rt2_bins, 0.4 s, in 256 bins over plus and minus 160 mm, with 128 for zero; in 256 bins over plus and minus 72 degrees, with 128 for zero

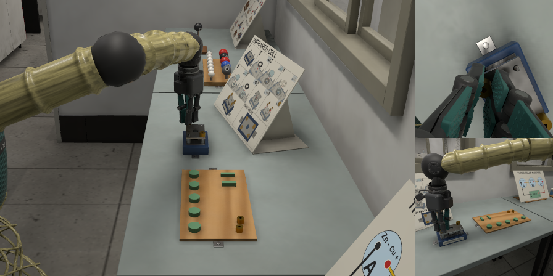R 712 229 86, 1 1 -100, 69 -72 0, 12. Camera 681 -1275 728, 6 90 -43, 100 -5 2

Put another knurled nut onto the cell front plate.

0 128 128 126 128 128 128 254
